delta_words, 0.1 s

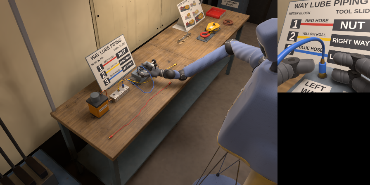R -29 1193 1553, -96 1 28, 28 4 96, 28, tips 0 -26 159, 15 25 160, -15 25 160. Base. Camera 1294, -2 68 73, 100 2 0

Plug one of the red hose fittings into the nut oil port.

R right 22 up 3 near 6 tipaway 0 close 1t500501500i500500500m500500499 B500500500
